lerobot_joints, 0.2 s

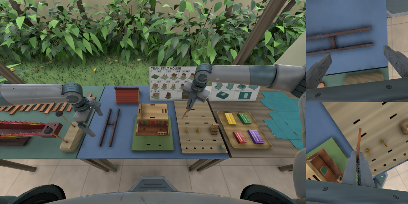R joints 87 45 -102 112 -97 78 -72, 555 -228 990, 0 0 -100, -65 -76 0, 5. L joints 93 63 -117 127 76 -70 -24, 455 333 963, 0 0 -100, -100 1 0, 128. Torso joints 830. Base. Head 0 50. Camera 133 1 1551, 64 0 -77, 0 -100 0
{"right_j1.pos": 87.3, "right_j2.pos": 45.0, "right_j3.pos": -101.6, "right_j4.pos": 111.8, "right_j5.pos": -97.4, "right_j6.pos": 78.2, "right_j7.pos": -71.5, "right_grip.pos": 4, "left_j1.pos": 93.4, "left_j2.pos": 62.5, "left_j3.pos": -116.6, "left_j4.pos": 126.7, "left_j5.pos": 76.5, "left_j6.pos": -70.3, "left_j7.pos": -24.2, "left_grip.pos": 100, "t1.pos": 830.1, "forward.pos": 0.0, "left.pos": 0.0, "turn_left.pos": 0.0, "pan.pos": 0.0, "tilt.pos": 50.0}

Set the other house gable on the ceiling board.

{"right_j1.pos": 89.2, "right_j2.pos": 40.0, "right_j3.pos": -100.2, "right_j4.pos": 112.4, "right_j5.pos": -95.2, "right_j6.pos": 80.3, "right_j7.pos": -78.0, "right_grip.pos": 0, "left_j1.pos": 93.4, "left_j2.pos": 62.6, "left_j3.pos": -116.6, "left_j4.pos": 126.7, "left_j5.pos": 76.5, "left_j6.pos": -70.3, "left_j7.pos": -24.2, "left_grip.pos": 100, "t1.pos": 830.1, "forward.pos": 0.0, "left.pos": 0.0, "turn_left.pos": 0.0, "pan.pos": 0.0, "tilt.pos": 49.9}
